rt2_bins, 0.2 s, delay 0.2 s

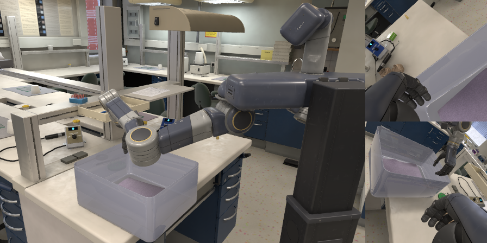R 382 140 255, -1 8 -100, -8 99 8, 40, tips 15 19 124, 21 75 126, 4 74 125, -13 75 122, -27 77 109. L 354 539 178, -10 10 -99, -71 69 14, 40, tips 15 -19 124, 21 -74 125, 4 -74 126, -13 -75 122, -27 -77 109. Camera -704 531 650, 93 -18 -31, -18 -98 3

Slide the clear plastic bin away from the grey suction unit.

0 128 128 128 128 128 128 147 128 128 128 128 128 128 128 128 128 128 128 128 128 128 128 119 92 132 128 142 130 148 128 128 128 128 128 128 128 128 128 128 128 128 128 128 128
